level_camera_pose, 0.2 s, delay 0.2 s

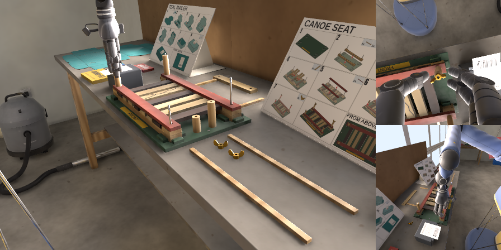R -283 306 1139, -1 100 0, -24 0 97, 42, tips 0 -33 177, 15 32 178, -15 32 178. Base. Camera 1244, -3 43 90, 100 8 0
R429576535499600500476500597042t500500500i500500500m500500500 B500500500

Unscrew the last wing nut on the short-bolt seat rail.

R429577535500600499528501596032t500505500i500495500m500495500
